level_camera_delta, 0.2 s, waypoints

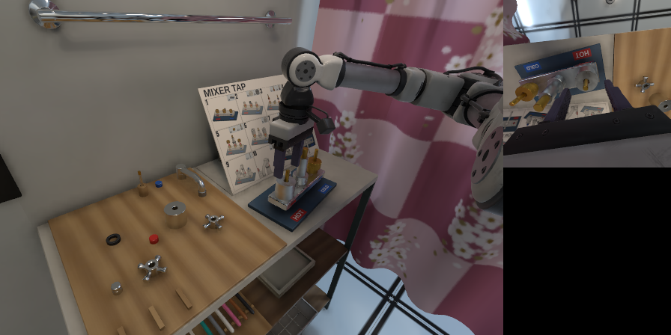R 101 316 517, 1 100 -1, -64 0 -77, 63. Base. Camera 451, 3 53 85, 100 -5 0

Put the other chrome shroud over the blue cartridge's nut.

R460495489500500500500 B500500500
